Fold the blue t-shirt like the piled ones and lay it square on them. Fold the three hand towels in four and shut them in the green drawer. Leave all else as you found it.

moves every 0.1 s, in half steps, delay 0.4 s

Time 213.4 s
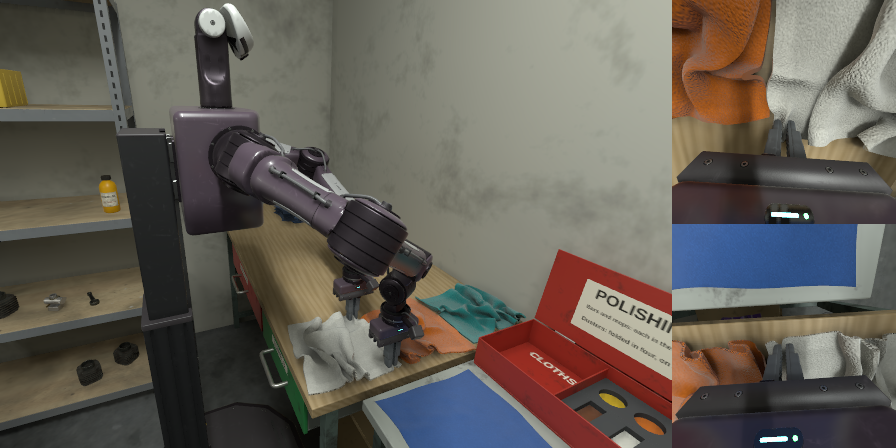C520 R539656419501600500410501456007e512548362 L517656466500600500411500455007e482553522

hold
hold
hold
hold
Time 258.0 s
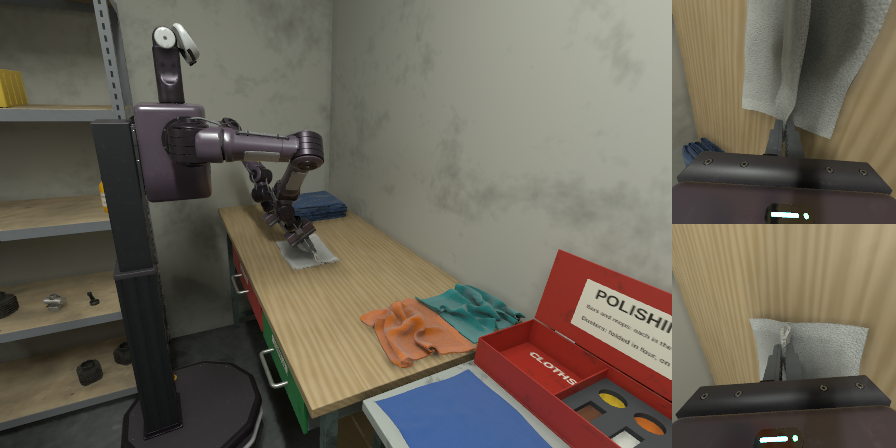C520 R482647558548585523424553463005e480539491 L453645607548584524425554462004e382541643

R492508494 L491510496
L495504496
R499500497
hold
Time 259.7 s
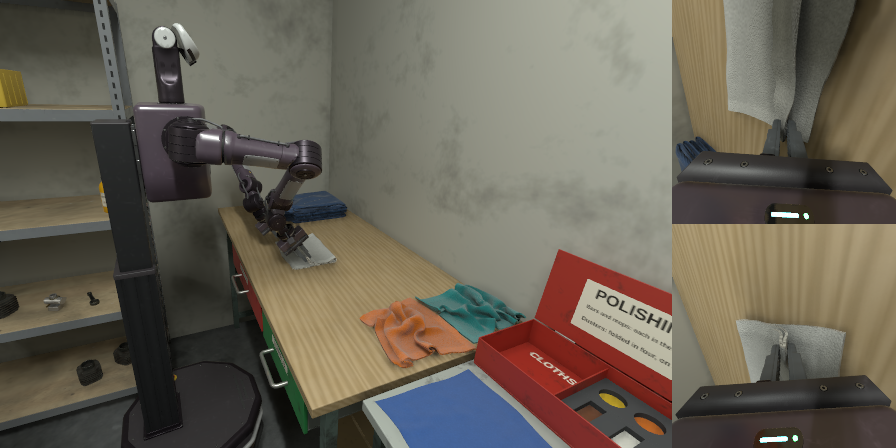C520 R478652556551582526426557464017e479544492 L448652604552582526427558464009e377548643

R496492498499498502504 L497492496499500502504
R495492496 L497492496
R495492496499500502503 L495492496501500503504
R493490496 L494490495
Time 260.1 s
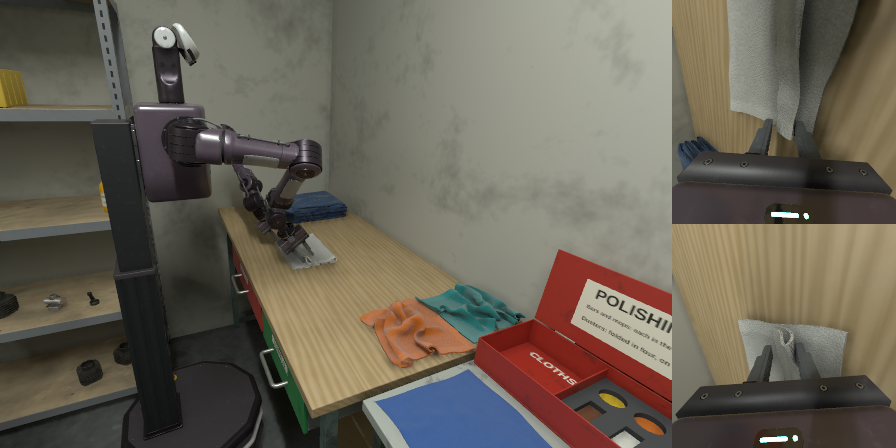C520 R478651556552582526427558464033e480544492 L448651604552582525427558463033e377547643

R491488496499500502504 L492488494499500502503
R492488494499500502500 L491488496
R492488494498500504500 L491488496499500502500
R486486491497500505500 L487486494497500505500
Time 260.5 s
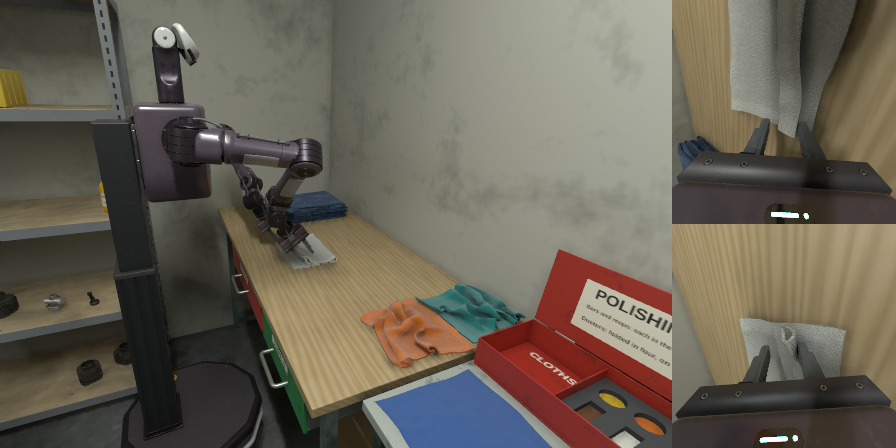C520 R478649556550583525426556463040e480543491 L447649604550583525426556463041e376547644

R486484489496500507500 L485484490496500507500
R482482487496500507500 L483482489496500509500
R478480485496500507500 L478480489496500509500
R477478484496502509500 L476478490497500510500
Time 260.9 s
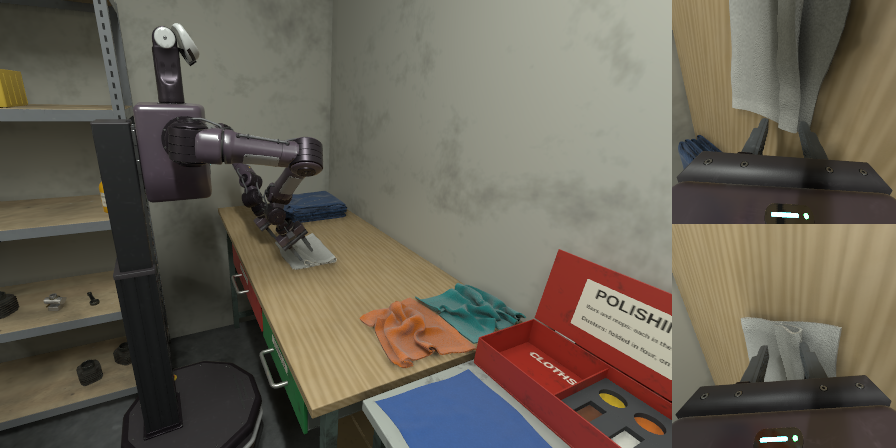C520 R476647555549584525425555462044e480542490 L445647603549583525425555463044e374547644

R477478484496500509500e505482494 L478478491497500510500
R482478487496500509500 L483478494496500509500
R487478489496500509500 L487478498496500509500
R489478490495500511500 L491478500495500511500
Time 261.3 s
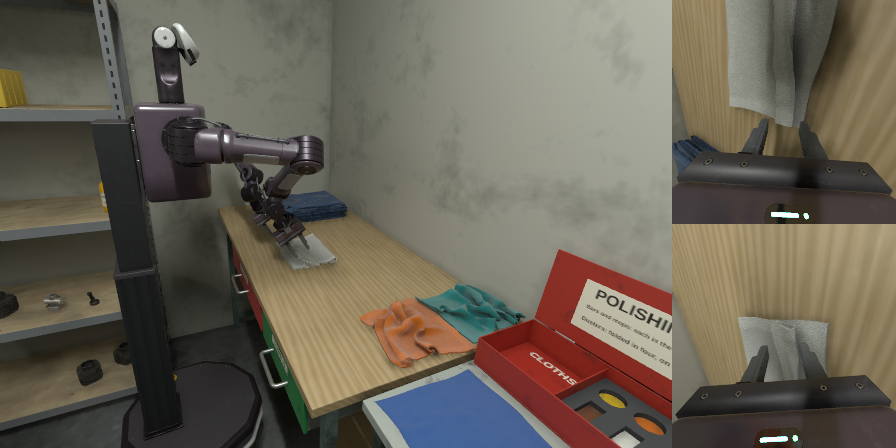C520 R472643553544587522422549461044e481540488 L442643601544587521422549461044e372545645

R492478489494500513500 L492478503494500513500
R497480488493500514500 L491478505493500514500
R497480488493500514500 L493480505495500515500
R498478486493500514500 L495480506496500513500
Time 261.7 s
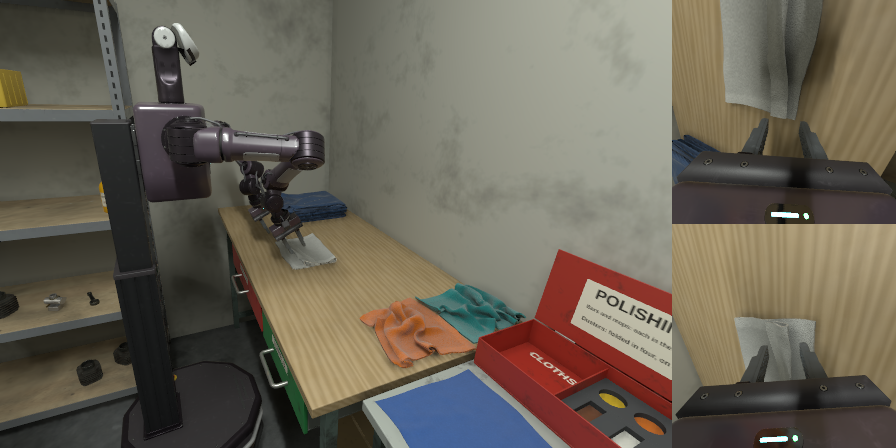C520 R468639550538591519419542460044e481536487 L438638601538591519419542460044e372543645

R499478484494500513500 L496478509494500513500
R501480485496500513500 L497480510494500513500
R502484487497500512500 L498482508495500511500
R502490492 L498490504
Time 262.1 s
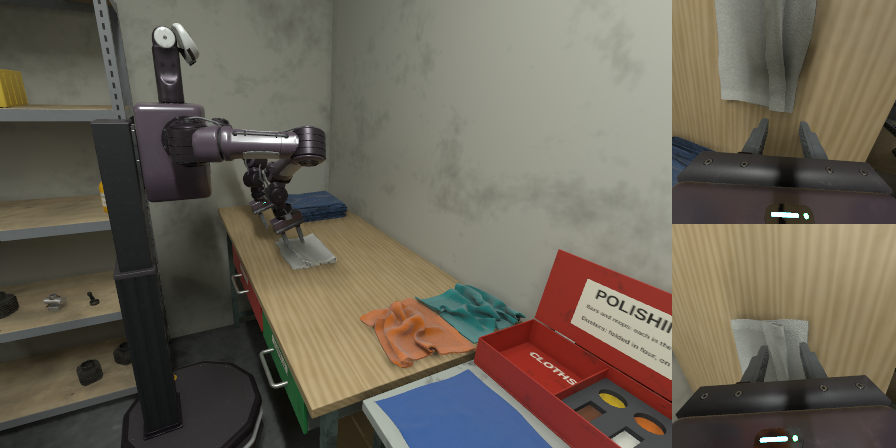C520 R467634548528595514415532458044e482533483 L436634602529595514415532458044e372540646

hold
hold
L499498497
hold
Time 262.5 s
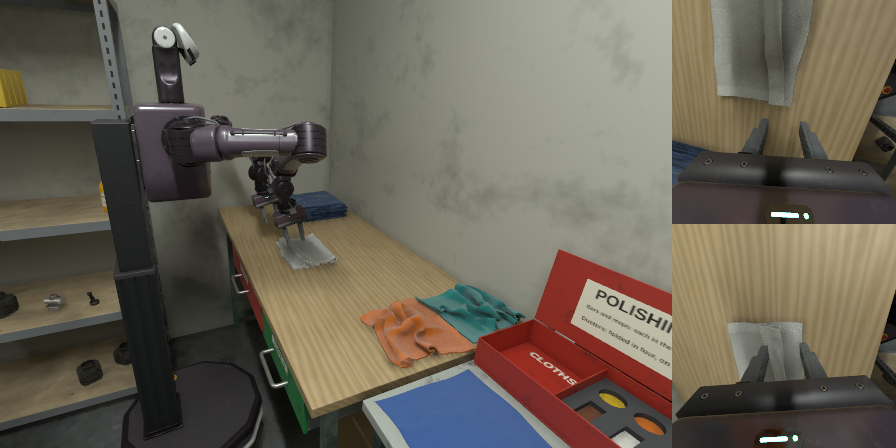C520 R468630546519598510413522457044e483531478 L436630604520598509413522457044e372538646

R499498497
hold
L501498498
hold
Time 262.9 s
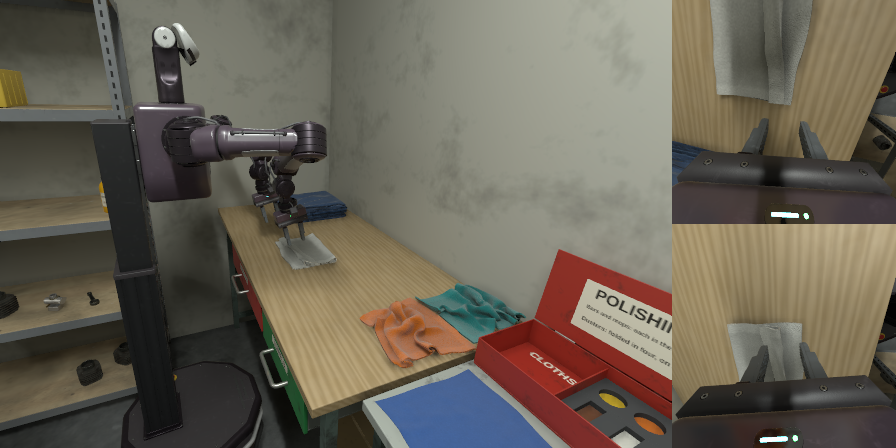C520 R468630545519598510412521456044e483530478 L436630605519598509412521457044e372537646

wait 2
R502502501 L502500496501500503503
R505506504499500502506 L504504495501500503507
R508510506498500504500 L512508495499500502500
R512512512498500504512 L515514492498500504513
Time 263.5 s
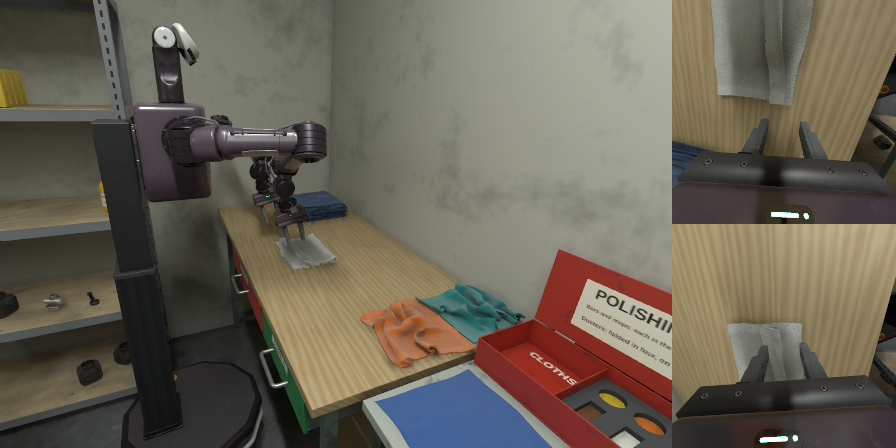C520 R468630545519598510412521456044e483530478 L436630605519598509412521457044e372537646

R514514516498500504500 L518516491497500505500
R516518517497500505518 L520518492497500505506e537500487
R514520516497500505500 L520520492497500505500e535504488
R513522515497500505524 L518520491497500505506
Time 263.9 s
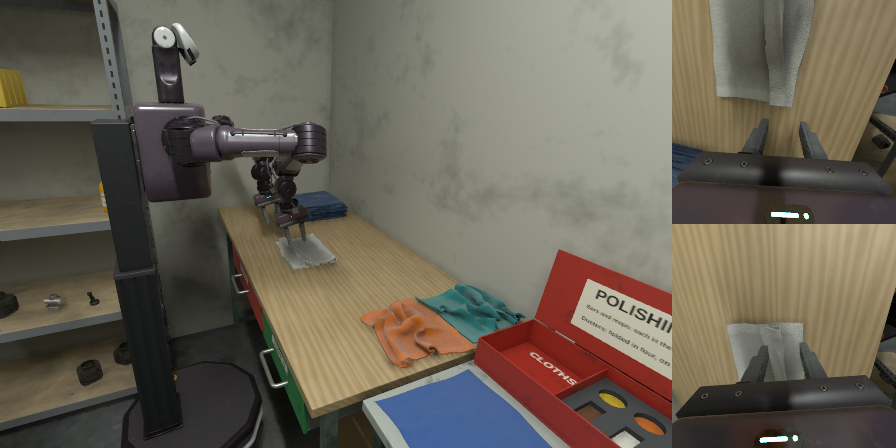C520 R469631546517598509412520456044e483531479 L438631604518598509412520457044e375538645

R512522512497500505500 L513522491496498507500
R510522512497500505509e496510522 L513522491497498505506
R508522511497500505500e496508522 L512524490497500505500
R506522510497500505506 L509524491497500505506
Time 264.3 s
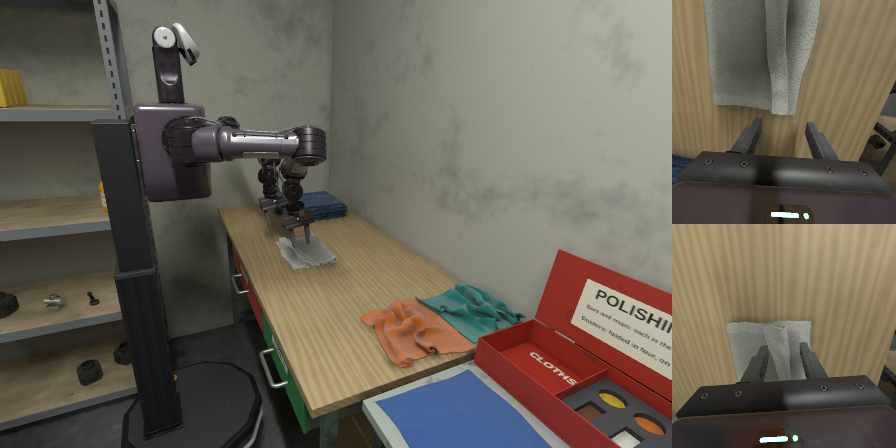C520 R473635551513599507412515456051e482534482 L442635603514599507411516456062e381539643

R503524508497500505500 L508524493497500505500
R501524507497500505500 L506522492497500505500
R497526505497500505500 L503524490497500505500
R496526503497500505500 L503526490497500505500
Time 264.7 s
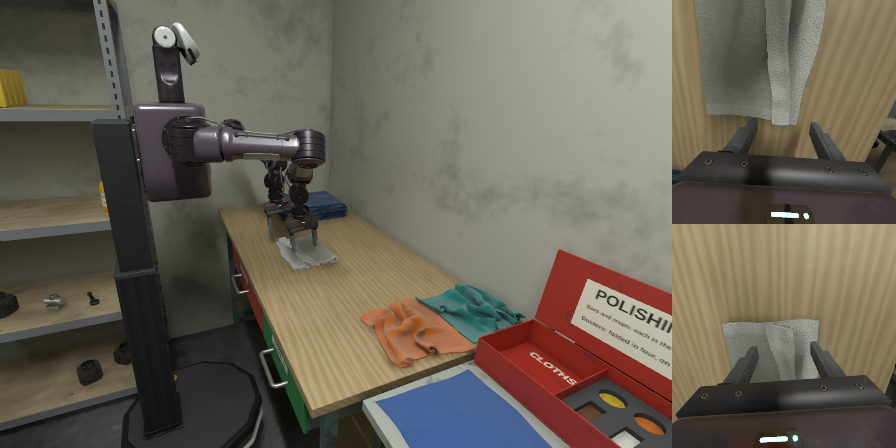C520 R475640554509599505411510456074e482536487 L446641601509600505411510455074e387542641

R495526502 L500526491
R497526501498500504503 L499526493500500504503
R495524502498500504500 L499524493500500504500
R496522503498500504500 L499520493498500504500
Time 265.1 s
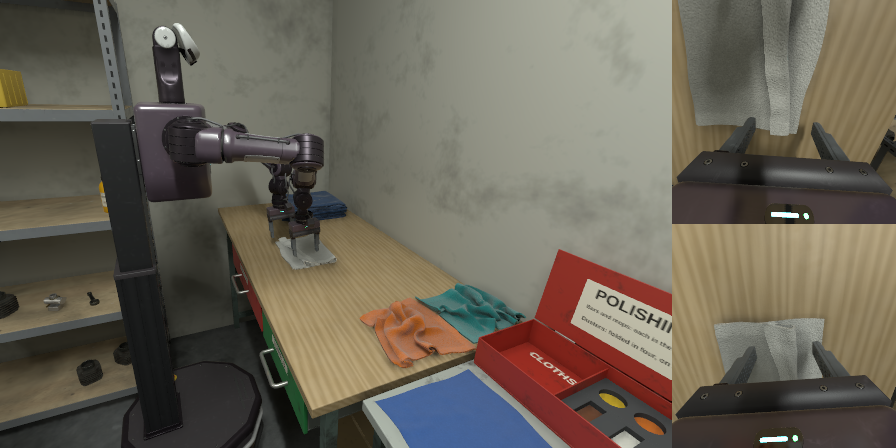C520 R476646556505600502411505455080e480540491 L447646600504600502411505455080e391545638

R497516501 L498514495
R496510498 L499508497
L499504497500500500500
hold
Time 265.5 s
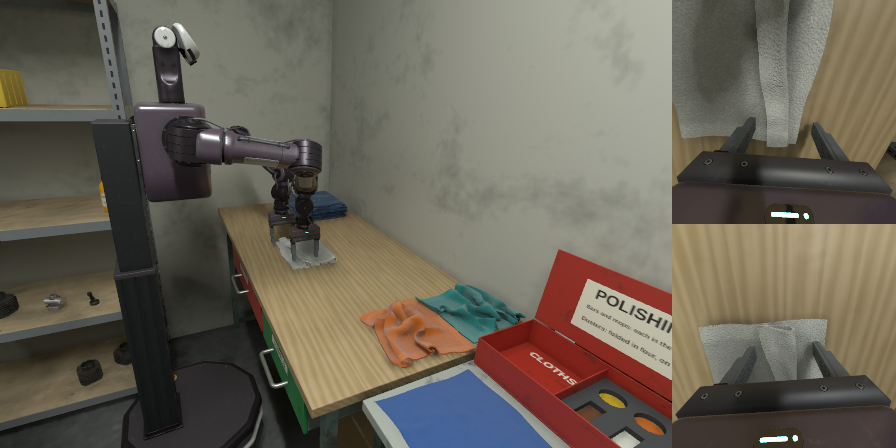C520 R475652557502600500411502455082e479544493 L448652598501600501411501455083e394548636

L498498499
hold
hold
hold
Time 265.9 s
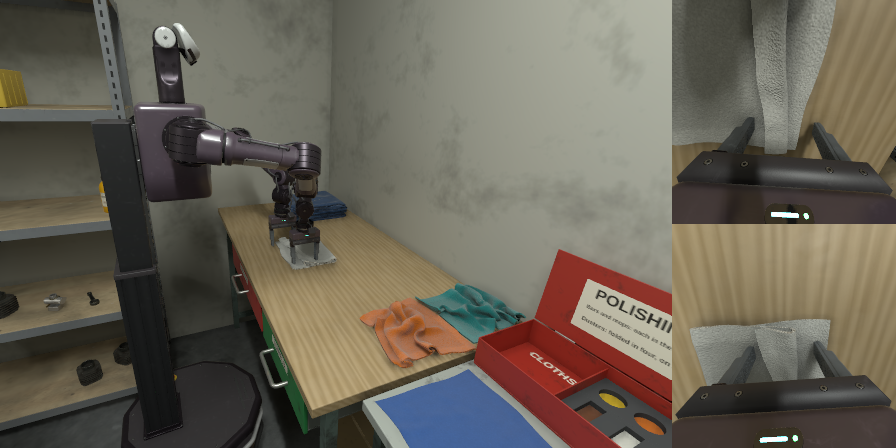C520 R475655557501600500411500455083e478545494 L448655598500600501411500455083e395549635

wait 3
R496498498 L495500497
R493498496499500502500 L493500496
R490498493 L487498494
R486500491 L486498493
R484500492 L484498492
R484498492 L483500489
